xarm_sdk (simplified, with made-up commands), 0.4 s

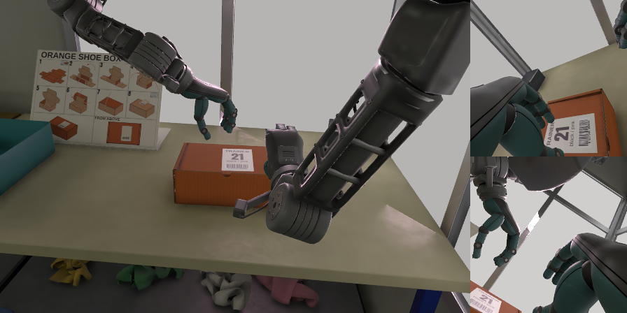R 62 -240 183, 40 74 -53, 27 46 85, 41, tips 15 19 124, 21 74 126, 4 74 126, -12 75 121. L 34 -62 177, 19 0 -98, -98 4 -19, 38, tips 15 -21 125, 21 -73 125, 4 -74 125, -12 -73 122. Base. Camera -333 -773 495, 45 78 -43, 87 -49 4
right.set_servo_cartesian([61.8, -239.9, 183.1, 122.3, -0.6, 151.1])
right.set_gripper_position(359)
right.move_thumb(15.1, 18.7, 124.5)
right.move_index(20.8, 74.2, 125.7)
right.move_middle(3.8, 74.3, 125.6)
right.move_ring(-12.5, 74.8, 121.5)
left.set_servo_cartesian([33.8, -61.6, 176.9, -169.3, 0.3, -92.1])
left.set_gripper_position(333)
left.move_thumb(14.8, -20.6, 124.8)
left.move_index(21.4, -72.8, 125.1)
left.move_middle(3.8, -73.6, 125.4)
left.move_ring(-12.3, -73.4, 121.8)
base.move(0.0, 0.0, 0.0)

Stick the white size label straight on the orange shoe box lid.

finish()
